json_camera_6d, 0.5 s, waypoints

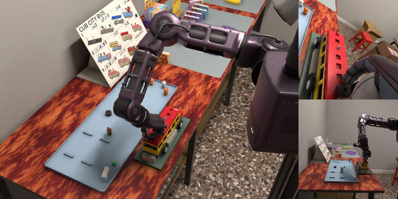R 11 120 1173, 0 75 66, 87 -33 38, 32, tips 12 17 105, 20 61 105, 5 61 105, -8 34 55, -18 33 50. Base. Camera 987, 0 -75 -66
{"arm": {"position": [0.011, 0.120, 1.173], "rotation": [-0.501, -0.570, 0.651, 0.865, -0.326, 0.381], "gripper": 0.032, "thumb": [0.012, 0.017, 0.105], "index": [0.020, 0.061, 0.105], "middle": [0.005, 0.061, 0.105], "ring": [-0.008, 0.034, 0.055], "little": [-0.018, 0.033, 0.050]}, "base": [0.000, 0.000, 0.000]}

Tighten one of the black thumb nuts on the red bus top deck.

{"arm": {"position": [0.011, 0.120, 1.173], "rotation": [-0.498, -0.571, 0.652, 0.867, -0.324, 0.378], "gripper": 0.006, "thumb": [0.013, 0.028, 0.103], "index": [0.020, 0.053, 0.105], "middle": [0.006, 0.053, 0.104], "ring": [-0.008, 0.034, 0.055], "little": [-0.018, 0.033, 0.049]}, "base": [0.000, 0.000, 0.000]}
